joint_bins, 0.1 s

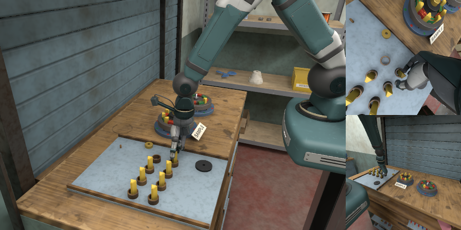R joints -16 33 120 27 108, 471 146 51, 2 60 -80, -2 -80 -60, 10, tips 15 27 124, 18 60 108, 6 44 74. Torso joints 656. Base. Camera 270 846 571, 25 -85 -46, -95 -30 3

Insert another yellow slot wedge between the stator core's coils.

128 128 128 128 128 14 128 139 127 128 128 128 128 128 128 128 128 128 128
